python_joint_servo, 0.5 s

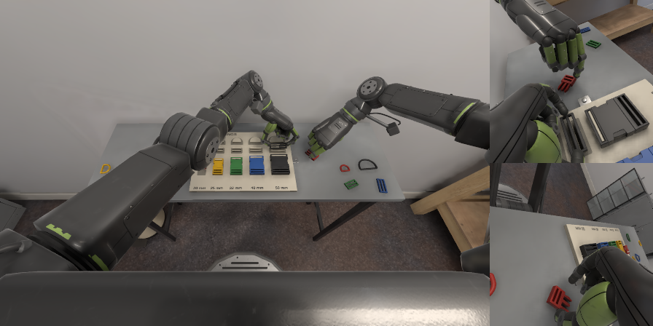R joints 82 48 -104 73 131 -73 -122, 477 -244 39, 16 13 -98, -64 77 0, 25, tips 15 19 125, 15 75 125, 6 43 74, -10 40 66, -21 39 59. L joints 68 -21 -11 10 44 -84 -66, 503 -117 32, -35 1 -94, 0 100 1, 33, tips 15 -13 110, 16 -79 109, 6 -44 65, -10 -42 57, -22 -41 52. Torso joints 414. Base. Head 0 57. Camera 94 -3 569, 54 0 -84, 0 -100 0
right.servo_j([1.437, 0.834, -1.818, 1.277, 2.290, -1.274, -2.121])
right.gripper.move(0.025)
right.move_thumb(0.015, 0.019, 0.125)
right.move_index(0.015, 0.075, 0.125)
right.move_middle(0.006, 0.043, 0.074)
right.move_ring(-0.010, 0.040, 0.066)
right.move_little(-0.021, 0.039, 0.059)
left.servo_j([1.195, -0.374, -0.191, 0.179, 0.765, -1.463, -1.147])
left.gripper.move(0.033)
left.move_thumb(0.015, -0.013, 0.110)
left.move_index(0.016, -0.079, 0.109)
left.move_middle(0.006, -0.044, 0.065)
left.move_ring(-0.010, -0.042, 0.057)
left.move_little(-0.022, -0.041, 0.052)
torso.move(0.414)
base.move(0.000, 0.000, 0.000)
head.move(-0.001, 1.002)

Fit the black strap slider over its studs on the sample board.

right.servo_j([1.436, 0.836, -1.819, 1.285, 2.288, -1.268, -2.118])
right.move_thumb(0.015, 0.018, 0.125)
right.move_index(0.015, 0.074, 0.125)
right.move_middle(0.007, 0.044, 0.074)
right.move_ring(-0.010, 0.040, 0.065)
right.move_little(-0.021, 0.040, 0.060)
left.servo_j([1.114, -0.362, -0.201, 0.327, 0.743, -1.518, -1.100])
left.gripper.move(0.018)
left.move_thumb(0.015, -0.018, 0.110)
left.move_index(0.016, -0.074, 0.108)
left.move_ring(-0.010, -0.042, 0.058)
left.move_little(-0.021, -0.041, 0.052)
base.move(0.001, -0.001, 0.000)
